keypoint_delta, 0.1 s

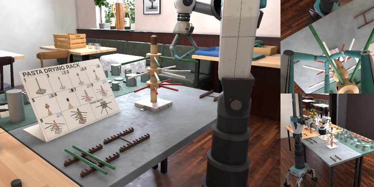R 184 222 1200, -7 100 -3, -98 -7 17, 5, tips 0 -6 166, 13 8 167, -5 2 166. Base. Camera 470, 0 29 96, 100 1 0

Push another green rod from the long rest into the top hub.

R496500504495500500504501499t500505497i493496496m505498497 B500500500
